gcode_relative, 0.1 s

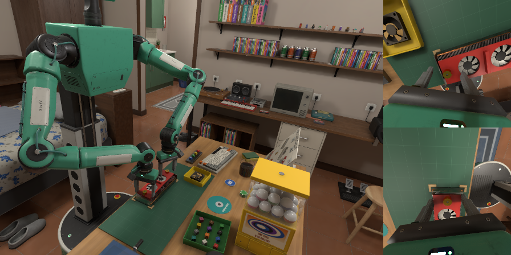R 459 -151 63, 0 0 -100, -98 -20 0, 70. L 458 40 64, 0 0 -100, -47 -88 0, 70. Camera 963 -807 773, -38 83 -41, 89 45 8

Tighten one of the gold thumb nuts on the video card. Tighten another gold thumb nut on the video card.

T1 G91 G1 X0.0 Y-0.4 Z7.8
T2 G91 G1 X-0.2 Y0.5 Z7.6 A0.1 B-0.4 C0.0 S70.1
